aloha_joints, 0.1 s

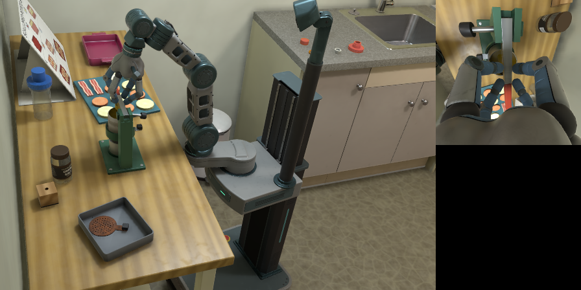R joints 19 -14 -2 57 -2 111 51, 522 -81 1294, 23 -3 -97, 56 -82 16, 32, tips 0 -26 154, 24 0 154, 0 25 154, -25 0 155. Torso joints 582. Base. Camera 1007 1230 2173, -45 -66 -60, -86 49 11
[0.330, -0.243, -0.030, 1.001, -0.028, 1.933, 0.896, 0.20, 0.000, -0.026, 0.154, 0.024, 0.000, 0.154, 0.000, 0.025, 0.154, -0.025, 0.000, 0.155, 0.582, 0.000, 0.000, 0.000]

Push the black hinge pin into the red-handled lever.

[0.339, -0.260, -0.075, 0.977, -0.007, 1.923, 0.860, 0.22, 0.000, -0.028, 0.155, 0.027, 0.000, 0.155, 0.000, 0.027, 0.155, -0.027, 0.000, 0.156, 0.582, 0.000, 0.000, 0.000]
